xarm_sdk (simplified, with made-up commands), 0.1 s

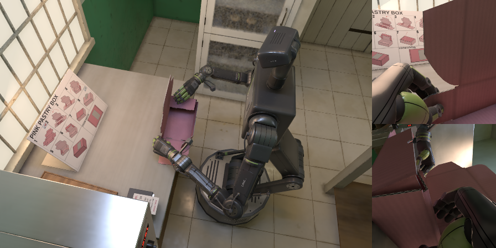R 444 -132 859, 68 38 -63, -5 88 47, 53, tips 15 13 124, 21 81 125, 4 81 125, -12 81 122, -28 83 109. L 479 133 838, 30 -69 -66, -90 1 -43, 0, tips 16 -40 124, 22 -54 126, 4 -51 125, -12 -47 121, -28 -49 110. Base. Camera 252 847 2075, 8 -56 -83, -98 -21 4
right.set_servo_cartesian([443.8, -131.8, 858.8, 143.0, 38.4, 158.3])
right.set_gripper_position(471)
right.move_thumb(15.0, 12.9, 124.4)
right.move_index(21.4, 81.0, 125.5)
right.move_middle(4.4, 81.1, 125.2)
right.move_ring(-12.2, 81.4, 121.5)
right.move_little(-27.8, 83.1, 109.4)
left.set_servo_cartesian([479.4, 133.0, 838.3, -147.0, -38.2, -112.7])
left.set_gripper_position(0)
left.move_thumb(15.9, -39.6, 123.6)
left.move_index(21.6, -54.4, 125.8)
left.move_middle(4.3, -51.1, 125.2)
left.move_ring(-12.1, -46.6, 120.8)
left.move_little(-27.7, -48.8, 109.5)
base.move(0.0, 0.0, 0.0)

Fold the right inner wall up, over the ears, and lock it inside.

right.set_servo_cartesian([443.6, -133.5, 863.0, 144.2, 39.0, 158.9])
right.set_gripper_position(514)
right.move_thumb(15.1, 10.0, 124.6)
right.move_index(21.6, 82.5, 125.5)
right.move_middle(4.4, 83.2, 125.6)
right.move_ring(-12.2, 83.4, 121.5)
right.move_little(-27.8, 85.5, 109.4)
left.set_servo_cartesian([479.6, 133.0, 837.8, -146.9, -38.1, -112.8])
left.move_thumb(12.1, -51.7, 119.2)
left.move_index(20.1, -40.6, 119.9)
left.move_middle(4.3, -49.9, 124.7)
left.move_ring(-12.1, -45.2, 120.1)
left.move_little(-27.7, -49.4, 109.5)
base.move(-0.1, 0.0, 0.0)
